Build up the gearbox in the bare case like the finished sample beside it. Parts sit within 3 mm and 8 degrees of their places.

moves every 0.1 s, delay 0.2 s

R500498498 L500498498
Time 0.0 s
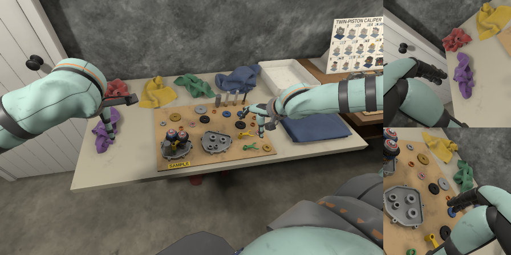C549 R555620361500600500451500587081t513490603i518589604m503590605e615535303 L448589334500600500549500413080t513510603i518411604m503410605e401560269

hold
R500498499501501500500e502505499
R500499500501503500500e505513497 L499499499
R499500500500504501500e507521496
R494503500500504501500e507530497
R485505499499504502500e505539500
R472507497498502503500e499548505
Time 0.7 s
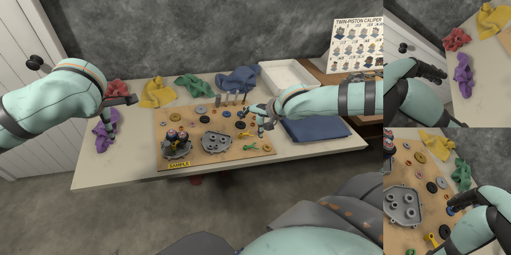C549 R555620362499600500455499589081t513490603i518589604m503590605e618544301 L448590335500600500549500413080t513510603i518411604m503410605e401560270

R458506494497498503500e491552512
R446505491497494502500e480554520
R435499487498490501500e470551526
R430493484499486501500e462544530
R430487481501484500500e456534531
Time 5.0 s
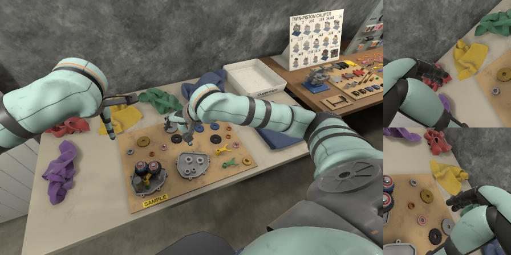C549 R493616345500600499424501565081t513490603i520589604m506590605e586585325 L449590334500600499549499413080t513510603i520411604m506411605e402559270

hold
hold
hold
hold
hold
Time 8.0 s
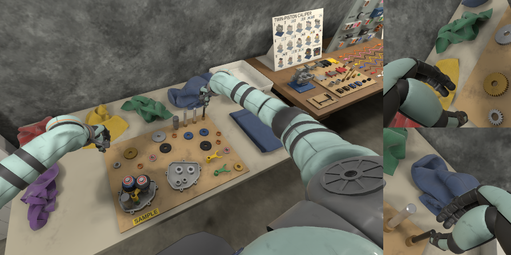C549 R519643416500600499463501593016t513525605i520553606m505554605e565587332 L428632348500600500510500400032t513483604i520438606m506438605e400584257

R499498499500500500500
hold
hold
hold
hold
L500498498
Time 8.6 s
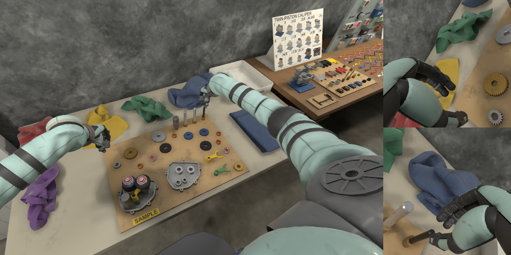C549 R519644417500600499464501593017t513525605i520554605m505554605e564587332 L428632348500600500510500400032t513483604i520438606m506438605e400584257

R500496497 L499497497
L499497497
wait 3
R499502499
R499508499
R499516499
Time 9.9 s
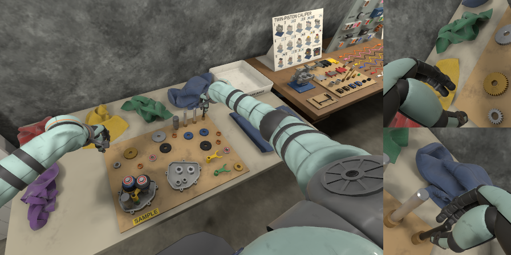C549 R519656417500600499464501593009t513528605i520550606m505550606e556590332 L428632348500600500510500400032t513483604i520438606m506438605e399584257

R500503498t500501500i500494500m500494500
Rt500506498i500498499m500498499
Rt500511496i499498498m499498497
Rt501513496i499498498
Rt501511497m500496498
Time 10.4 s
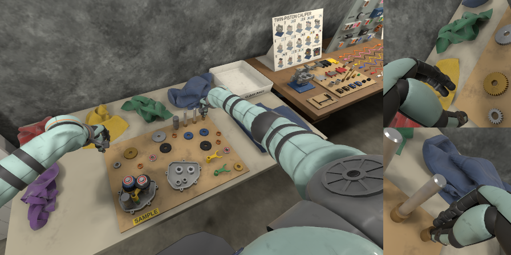C549 R519660417500600500464501593003t513530605i520544606m506545606e554590332 L428632348500600500510500400032t513483604i520438606m506438605e399584257

hold
R499497499t500509497
R499492499
R499485498
R500475496
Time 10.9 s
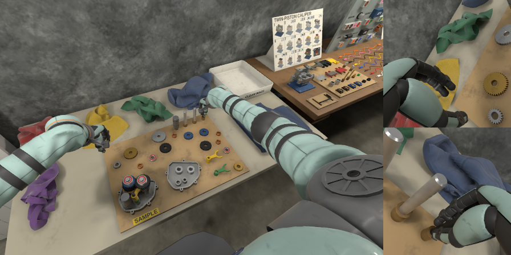C549 R518659417500600499464501593002t513531605i520545605m506546606e554590332 L428632348500600500510500400032t513483604i520438606m506438605e399584257

R499468492
R496469478
R493474464500499501500
R492481455500498500500
R491487451499498500500
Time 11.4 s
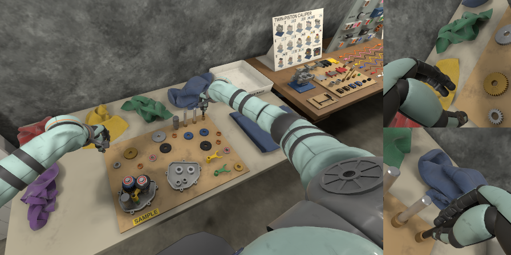C549 R517646408500600500463500593002t513532605i520546605m506547606e571591328 L428632348500600500510500400032t513483604i520438606m506438605e399584257

R491492449499498500500
R491496449499497500500
R490498449499497500500
R490499449499498500500
R491501448499498500500
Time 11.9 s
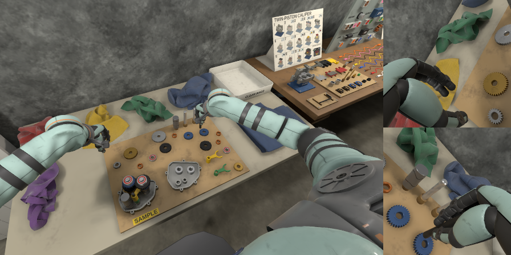C549 R512642381501600500459500591002t513532605i520546605m506547606e584595319 L428632348500600500510500400032t513483604i520438606m506438605e399584257

R491502448499497500500
R490503449499497500500
R490505449499498500500
R490506449500498500500e502514483
R491507451500498500500
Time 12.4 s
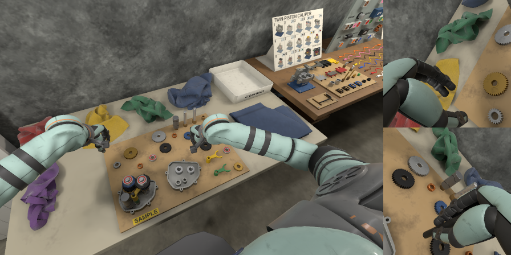C549 R507644353500600500455500589002t513532605i520546605m506547606e589602309 L428632348500600500510500400032t513483604i520438606m506438605e399584257

R492508454499498500500
R493509460
R495508473500499500500
R497506486m499495497
R499504494
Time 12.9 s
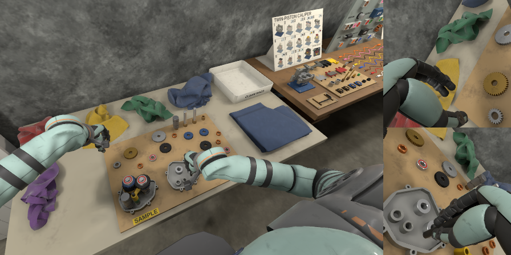C549 R503649331500600500453500588002t513532605i520546605m506547606e588610299 L428632348500600500510500400032t513483604i520438606m506438605e399584258

R500501497
R500499498
hold
hold
hold
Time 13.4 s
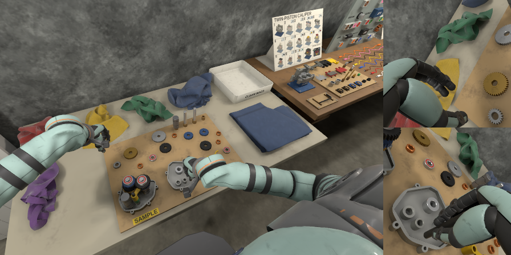C549 R503650330500600500453500588002t513532605i520546605m505546605e588610298 L428632348500600500510500400032t513483604i520438606m506438605e399584257

hold
R500499500
hold
R500499500
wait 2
R495499500
R490500502
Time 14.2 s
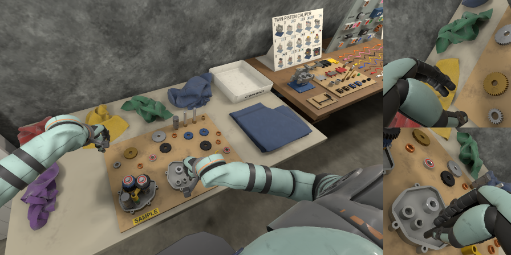C549 R503651330500600500453500588002t513532605i520546605m505546605e588610298 L428632348500600500510500400032t513483604i520438606m506438605e399584257

R488501503
R490502502
R494502501
R497502500
R499503499
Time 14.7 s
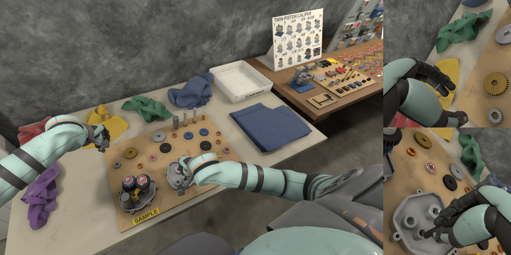C549 R498652332500600500453500588002t513532605i520546605m505546605e583612299 L428632348500600500510500400032t513483604i520438606m506438605e399584257

R500505499
R500505499
R500504499
hold
hold
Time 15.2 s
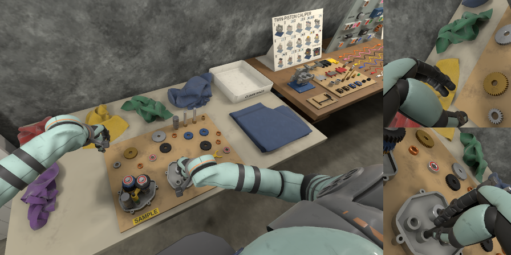C549 R498655332500600500453500588002t513532605i520546606m505546605e583613299 L428632348500600500510500400032t513483604i520438606m506438605e399584257

hold
R501502499
R501505499
R501505499
R501504499t500506498m500497499
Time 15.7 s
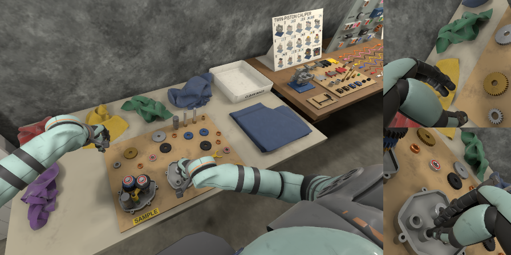C549 R498657332500600500453500588001t513532605i520546605m505546605e583613299 L428632348500600500510500400032t513483604i520438606m506438605e399584258

R500503500t500502500i500499500m500499500
R500501500t500499500i500501500m500501500
Rt500499500i500502500m500502500
Rt500499500i500503500m500503500
Rt500498500i500503500m500503500
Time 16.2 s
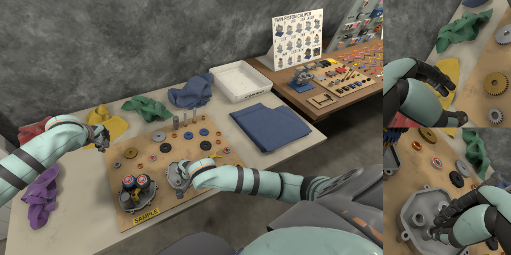C549 R498658332500600500453500588004t513530605i521547606m505547605e583613299 L428632348500600500510500400032t513483604i520438606m506438605e399584258

Rt500495499i500506500m500505500
Ri500504500
hold
Rt500499500
R500496499
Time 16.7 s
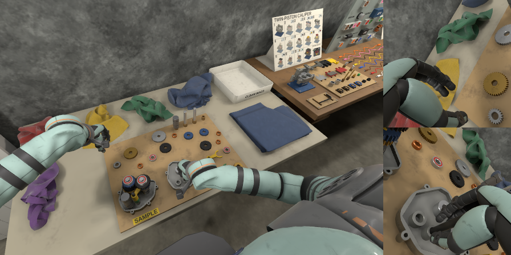C549 R498659332500600500453500588015t513525604i521553606m505552605e583613298 L428632348500600500510500400032t513483604i520438606m506438605e399584257

R500489499e500497505
R500479499
R500469499
R500466501t500498500i499503500m500503500
R500472506
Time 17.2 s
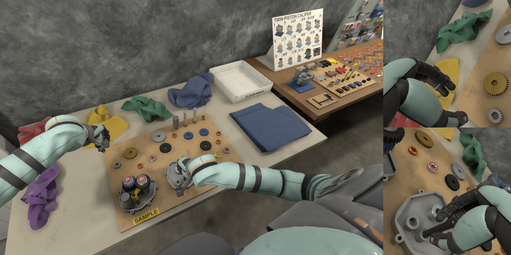C549 R498650332500600500453500588015t513525604i521553606m505552605e583612300 L428632348500600500510500400032t513483604i520438606m506438605e399584257

R499480517
R499485533500501500500i500501500e494488522
R499489544500502500500e494485526
R499491550500503500500
R499492552500503500500
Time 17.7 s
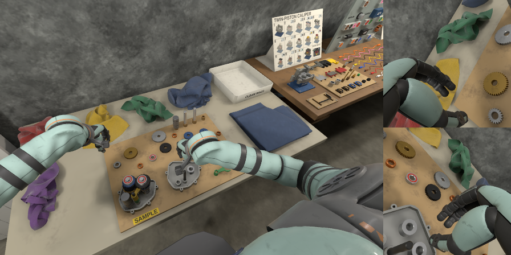C549 R498640346500600500454501589020t513523604i520556606m505555605e581607309 L428632348500600500510500400032t513483604i520438606m506438605e399584258

R499494552501503500500
R499495552501503500500
R499496551501503500500
R499497552501503500500
R499499552501503500500
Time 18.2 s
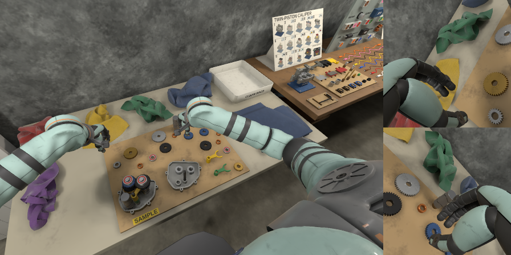C549 R497637375501600499459501591020t513523604i520556606m505555605e573600321 L428632348500600500510500400032t513483604i520438606m506438605e399584257

R499501550501502500500
R499503547501502500500
R499504538
R499505522501501500500
R500504510
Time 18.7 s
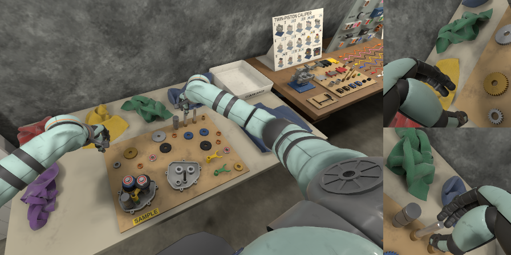C549 R496639402500600498463502593020t513523604i520556606m505555605e559593330 L428632348500600500510500400032t513483604i520438606m506438605e399584257

R500501503
R500500500
R500500499501500500500
hold
hold
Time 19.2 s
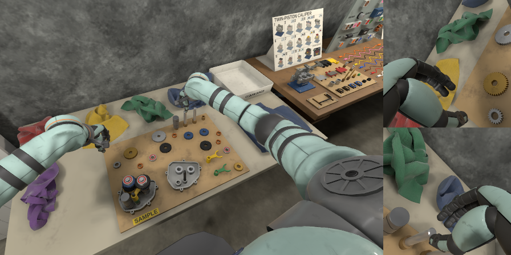C549 R496641406500600499463501593020t513523604i520556606m505555605e556592331 L428632348500600500510500400032t513483604i520438606m506438605e399584257

hold
R500503498
R500510498
R500519498
R500526499t500503500i500496500m500498500
R500529499t500505500i500494500m500496500
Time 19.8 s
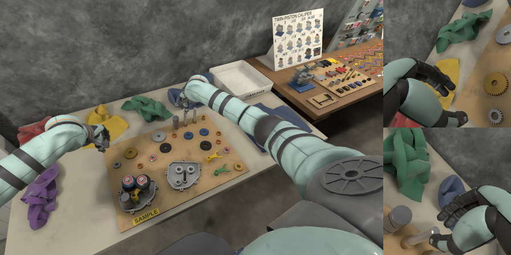C549 R496645406500600500463500593020t513523604i520556606m505555605e555593330 L428632348500600500510500400032t513483604i520438606m506438605e399584257

R500527499i500494500m500496500
R500519498t500505500i500494500m500495500
R500511498t500499500i500494500m500495500
R500504498t500499500i500493500m500495500
Rt500503499i500498499m500500499
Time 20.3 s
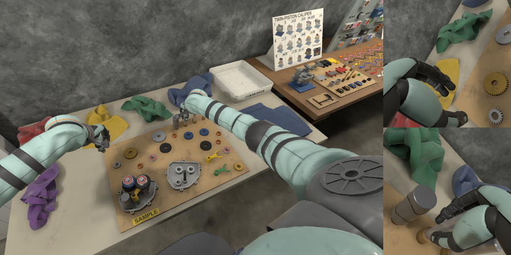C549 R496659406500600499463501593009t513528605i520549606m505550605e550596328 L428632348500600500510500400032t513483604i520438606m506438605e399584257

Rt501510497i499498498m500499499
Rt501515496i499497498m500497498
Rt501512496i499496498
Rt500508498m500497499
R500497499m500496498
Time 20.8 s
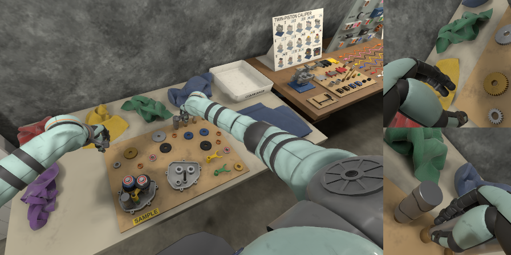C549 R496660405500600500463500593006t513529604i520547606m505549605e549596328 L428632348500600500510500400032t513483604i520438606m506438605e399584257

R500492499t500508498
R500485499
R500478496t501509497
R500473492
R498473479500501500500t501510497m500495498e520501498
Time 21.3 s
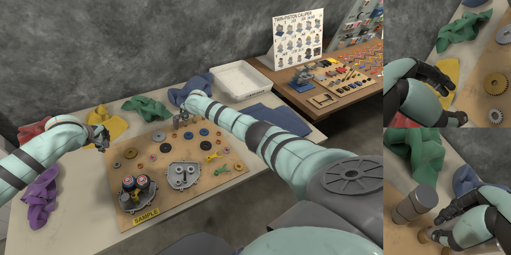C549 R496656405500600500463500593006t513529604i520546605m505550605e552596328 L428632348500600500510500400032t513483604i520438606m506438605e399584257

R496478464t501511496i498495498m499494497e523507492
R495484454500502500500i498494498e521512487
R494487450500503500500
R493491448499503500500
R493494447499502500500
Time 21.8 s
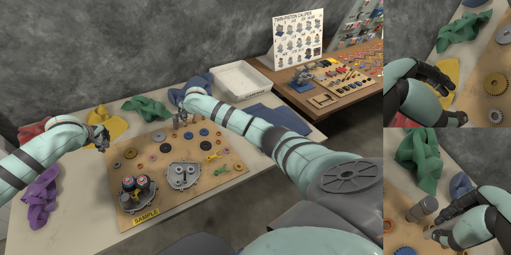C549 R495645389500600500466500594006t513530604i520547605m505550605e565601323 L428632348500600500510500400032t513483604i520438606m506438605e399584257

R493496447499502500500
R493499448499503500500
R494502451
R495504456500501500500
R496505470500501500500
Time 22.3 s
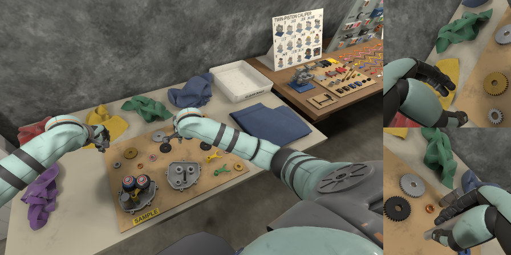C549 R491643361500600500471500596006t513530604i520547605m504550605e568611311 L428632348500600500510500400032t513483604i520438606m506438605e399584257

R498505484
R499504493
R499502497499500499500
R500499498
hold
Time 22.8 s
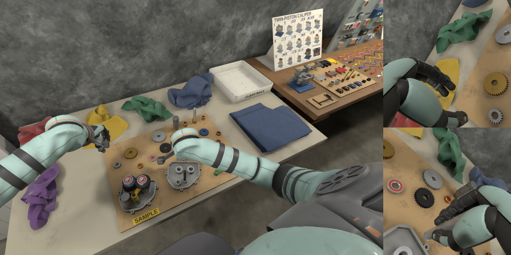C549 R490646350500600500472500596006t513530604i520547605m504550605e567614306 L428632348500600500510500400032t513483604i520438606m506438605e399584257

hold
hold
R501501492t500510497e503500499
R502504485
R503506483
